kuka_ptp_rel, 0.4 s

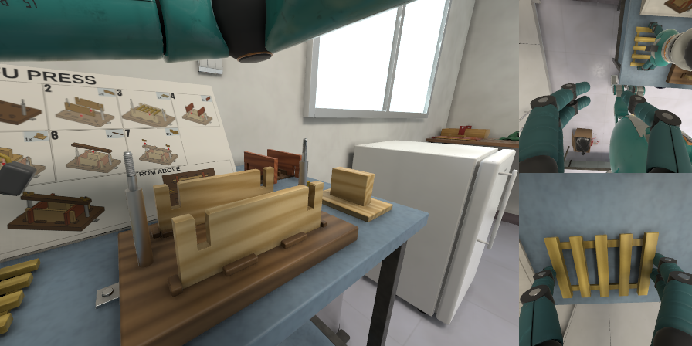R joints 110 22 -83 85 -90 81 86, 443 90 14, -1 0 -100, -100 0 1, 126, tips 0 -79 143, 12 71 146, -12 71 146. L joints 111 85 -51 120 -61 108 -22, 375 243 274, 0 0 -100, 0 -100 0, 44, tips 0 31 146, 12 -30 147, -12 -30 147. Torso joints 420. Base. Head -36 15. Camera 176 -55 180, 78 -57 -26, -59 -81 0

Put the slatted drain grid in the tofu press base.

R: PTP_REL {A1 1.79, A2 0.95, A3 1.35, A4 1.10, A5 1.59, A6 1.67, A7 0.20}
R: GRIP(118.3)
L: PTP_REL {A1 0.04, A2 0.06, A3 0.05, A4 0.15, A5 0.10, A6 -0.01, A7 0.12}
L: GRIP(44.5)
